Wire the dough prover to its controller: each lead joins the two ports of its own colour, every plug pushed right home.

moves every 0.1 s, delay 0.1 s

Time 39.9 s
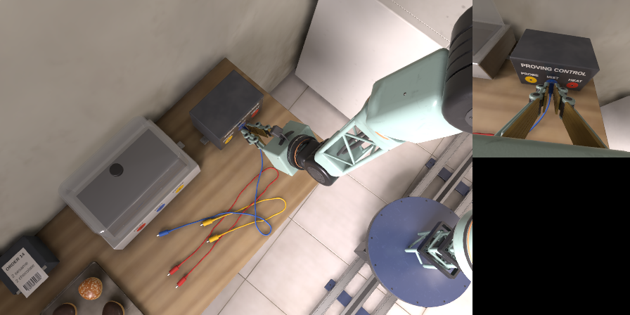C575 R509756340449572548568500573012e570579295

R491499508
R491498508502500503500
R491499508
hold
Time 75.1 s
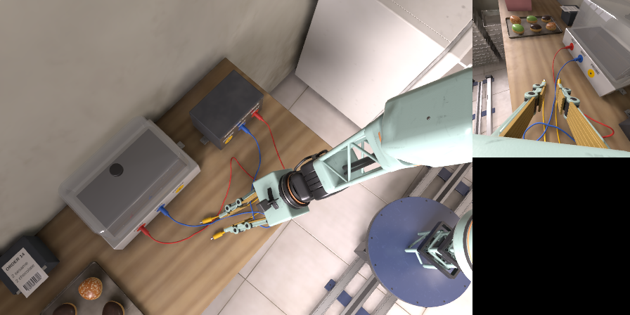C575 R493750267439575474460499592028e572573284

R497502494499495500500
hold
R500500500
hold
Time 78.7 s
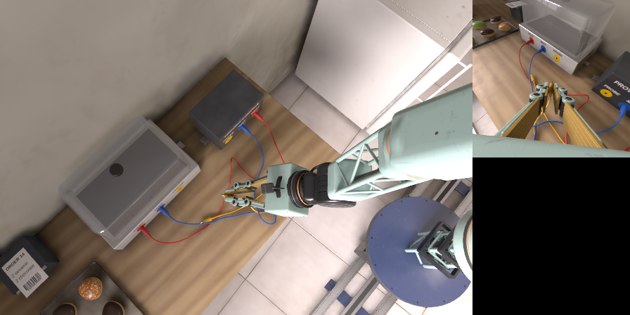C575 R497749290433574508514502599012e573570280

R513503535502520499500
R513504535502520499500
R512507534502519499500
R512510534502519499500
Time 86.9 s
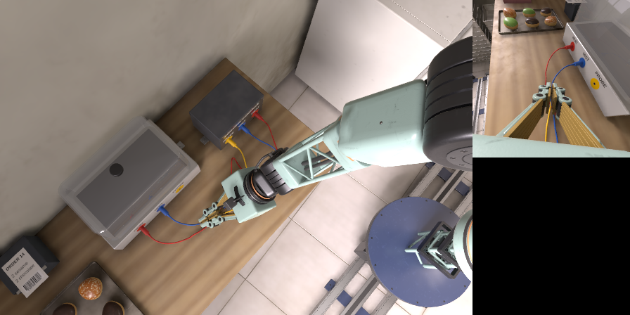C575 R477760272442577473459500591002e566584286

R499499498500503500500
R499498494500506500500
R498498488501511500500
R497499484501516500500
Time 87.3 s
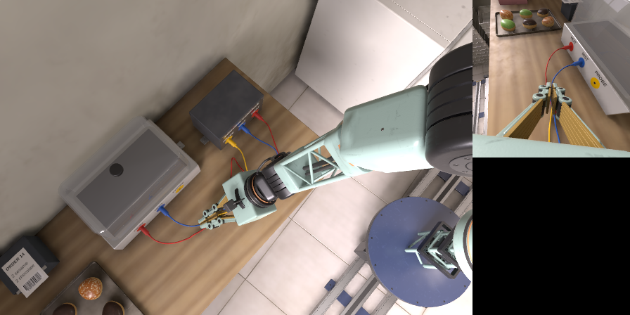C575 R477759269440577478467501594002e565582281

R497503483501518500500
R498507484501516500500
R498508489501512500500
R498506494501508500516
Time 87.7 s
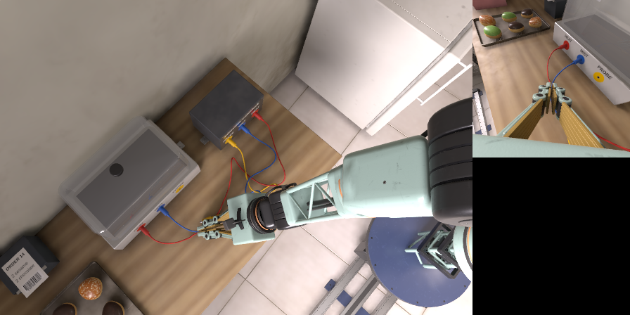C575 R476761263437577491487501599002e564582270

R499503498501504500500
R500501499
hold
R500499500
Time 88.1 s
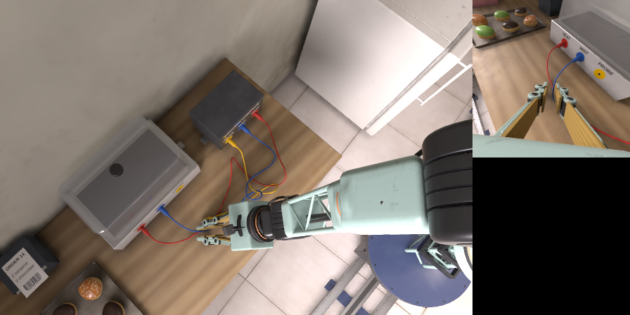C575 R475762262436577495492500600018e563584265

R501495500500498501500
R503489502500495501510
R508481509499490501500
R513477516499486502500
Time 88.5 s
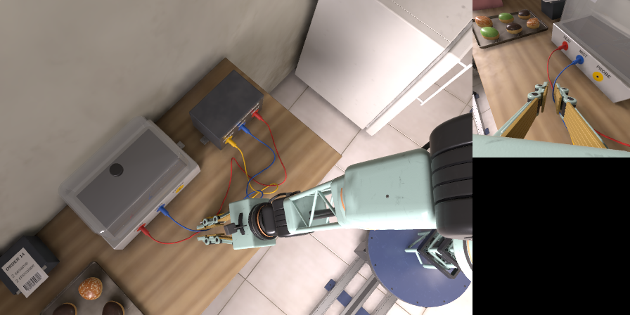C575 R476758263436576492487500599018e564582266

R516481525499485502500
R517488528499485502500
R513494523498488501500
R508497515498492501500
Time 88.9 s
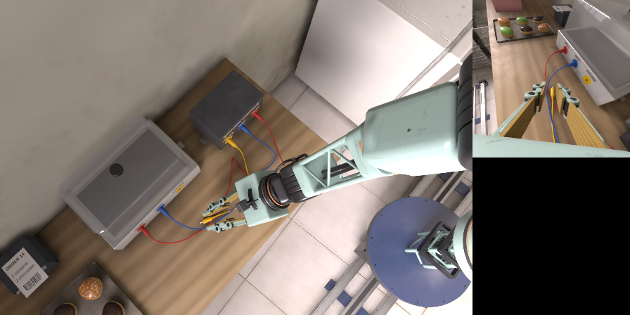C575 R483751274436574478466499594028e570575286

R503499507499496500500
hold
hold
hold
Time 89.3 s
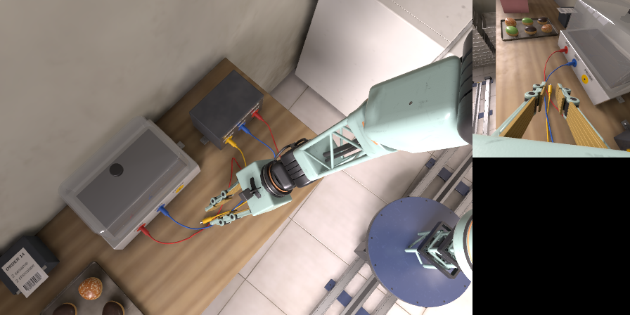C575 R484751276437574475463500593028e571576289

R498507499500500500494
R495514497500499500500
R492520496500498500500
R492521497
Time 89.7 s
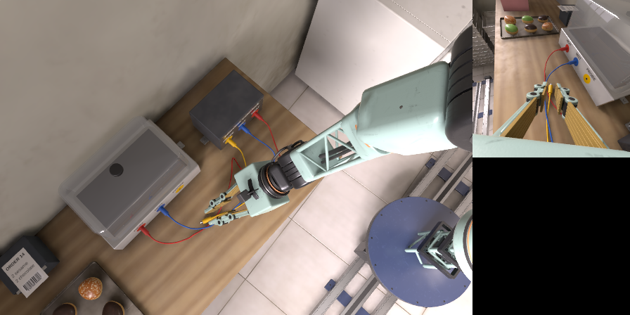C575 R483755275438574474462500592022e569578289

R493518497
R495514497
R496507499
R498504500
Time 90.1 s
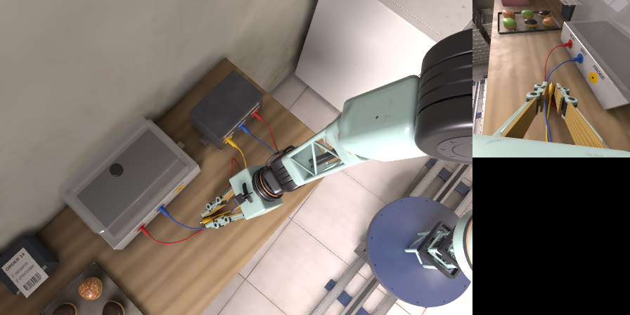C575 R480762274438574473461500592022e565586289

hold
hold
hold
R500501500500500500478
hold
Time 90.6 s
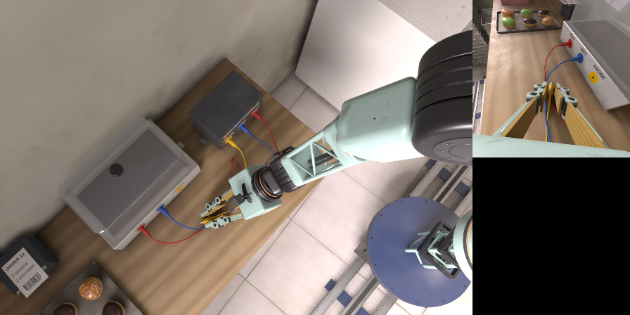C575 R480762274438574474461500592022e565587289

R500500500
hold
hold
hold
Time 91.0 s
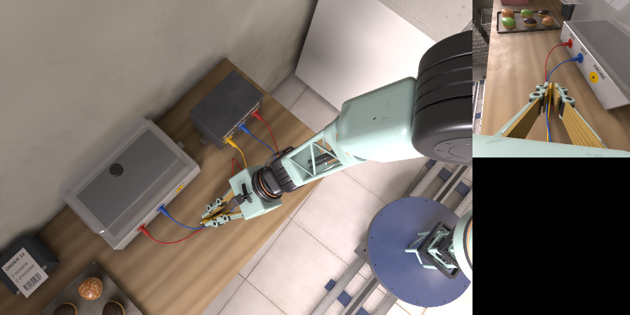C575 R480762274438574474461500592012e565587289

R500498500500502500500
R499496501500507500500
R498494501500512500500
R497492501501517500500
R497491502501519500500
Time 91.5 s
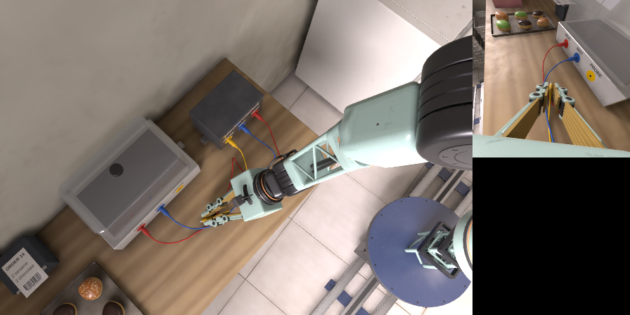C575 R479761274436573479470501595012e565585286

R497490503502520500500
R497490504501520499500
R497491503501520499500
R495491503502520500500
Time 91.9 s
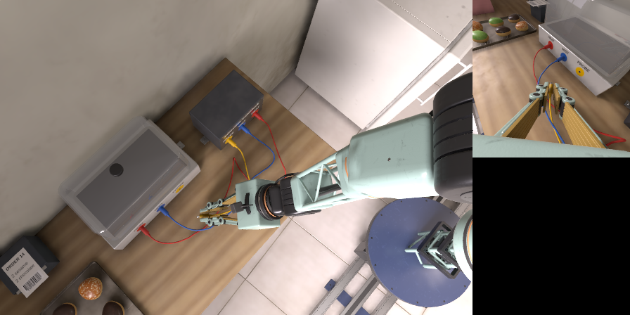C575 R478756275433574499500502600012e566580271

R494492504502520500500
R493493505502521500500
R493497505501521500500
R492500505501520500500
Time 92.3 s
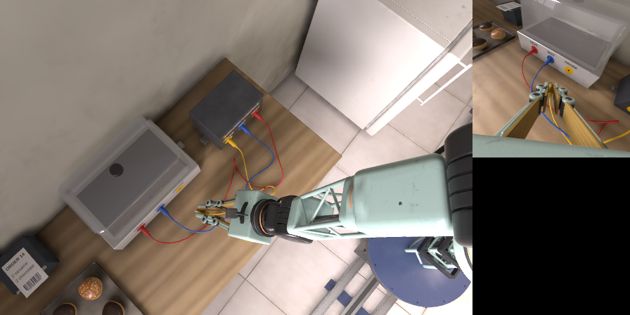C575 R475754277434574516525501597012e566578262

R492502506502520500500
R492503505502520500500
R493503504501520500500
R495503504501518500500
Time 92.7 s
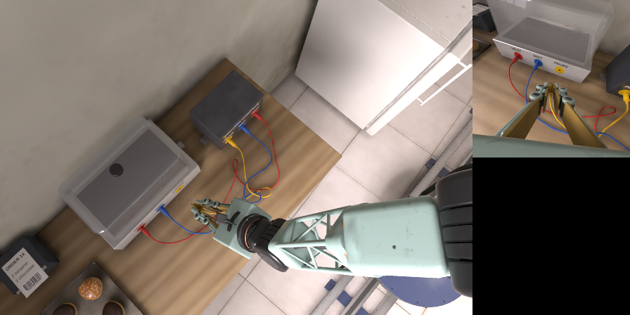C575 R472754279442574534551501586012e564582252

R497503503501513500500
R498502501501509500500
hold
hold
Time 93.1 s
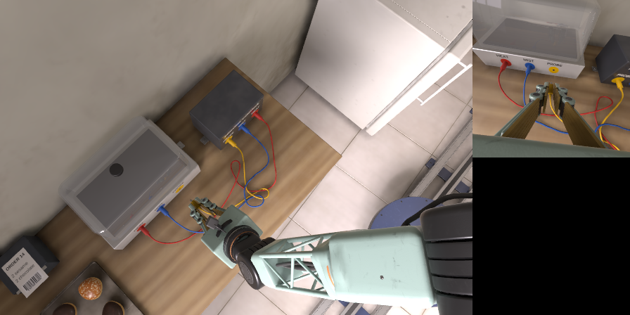C575 R470756281451574546568500573012e562586246

R500500501
hold
R499500501
R494499505
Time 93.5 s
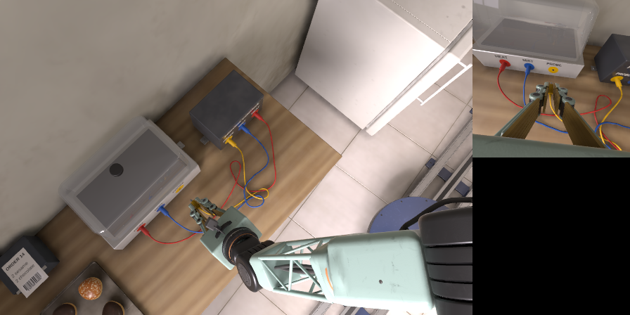C575 R470756281451574546568500573012e562586246

R490499510
R486500514
R485500514
R487500512
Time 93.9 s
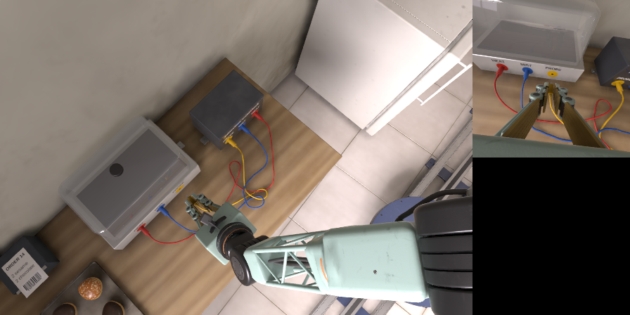C575 R467756284451574546568500573012e561587249

R491499510
R492499508
R493500506
R493500506501500502500
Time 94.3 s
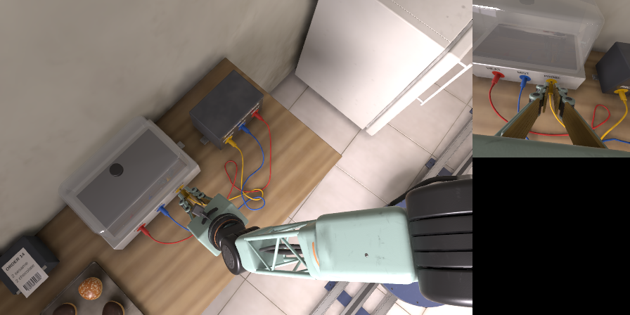C575 R462756289451574546568500573012e560589252

R491499508502500503500
R490499508
R490498509503500503500
R492499507
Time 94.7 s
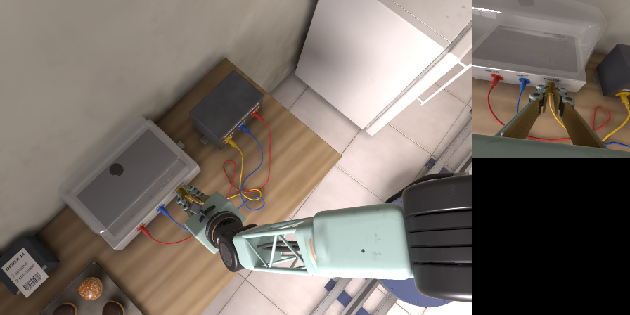C575 R460756290450574546568500573013e559590253

hold
hold
R497500503500500501500
R500500500500500500500
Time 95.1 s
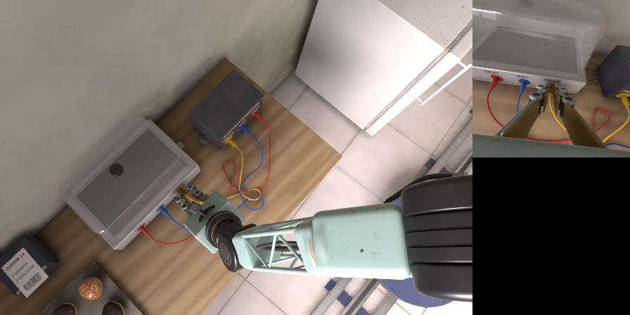C575 R460755290450573546568500573012e559590253

R501500500500500500500
R501500500
R501500501
R500500502500501499515
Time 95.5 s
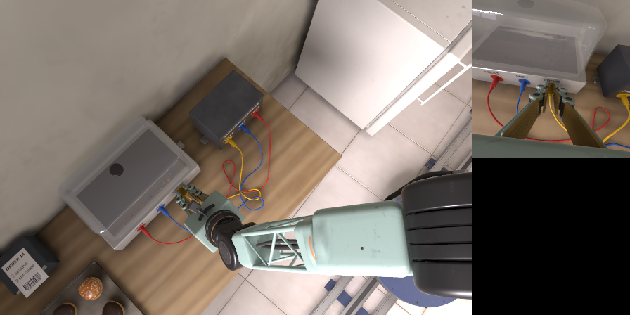C575 R460755291450574546568501574012e559590253

R500500502500501499500
hold
hold
hold
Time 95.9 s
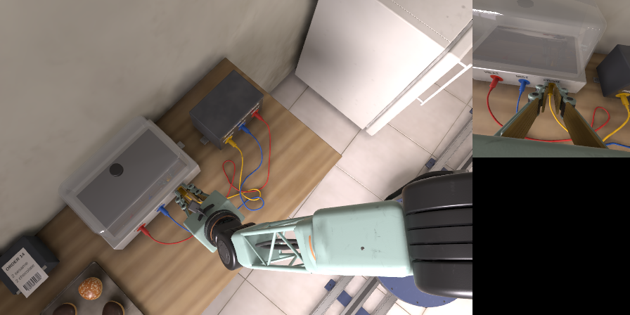C575 R460755291451574546568500573027e560590253

hold
R499500500
R501497498
R504493496
R510486491
